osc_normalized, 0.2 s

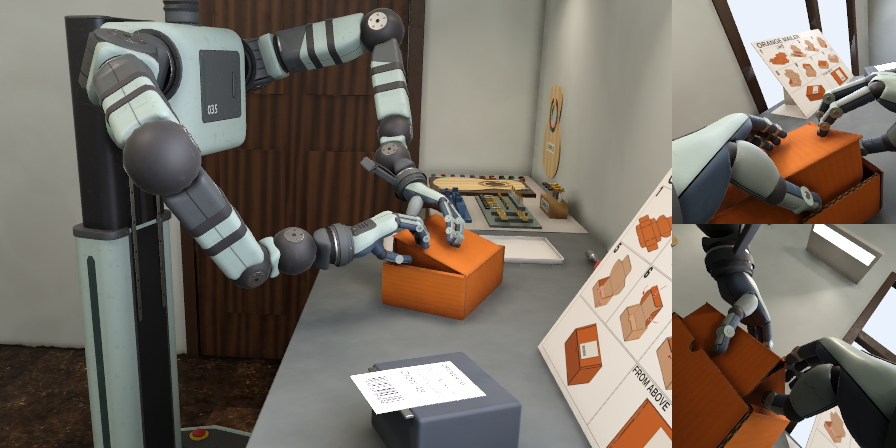R 516 -84 97, 65 52 -55, 48 29 83, 22, tips 13 22 103, 19 56 105, 3 58 104, -10 57 101. L 528 -23 98, 7 -60 -79, -95 19 -23, 73, tips 12 4 104, 18 -81 105, 4 -82 105, -10 -82 102. Base. Camera 736 -1059 390, -33 91 -25, 94 34 1

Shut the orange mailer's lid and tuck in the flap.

[-0.003, -0.006, -0.003, -0.222, -0.003, 0.058, 0.28, 0.000, 0.007, 0.008, -0.004, 0.018, 0.005, 0.000, 0.000, 0.000, 0.000, 0.000, 0.000, 0.000, 0.000, 0.000, 0.000, 0.000, 0.000, -0.43, 0.010, -0.001, 0.000, 0.000, 0.000, 0.000, 0.000, 0.000, 0.000, 0.000, 0.000, 0.000, 0.000, 0.000, 0.000]
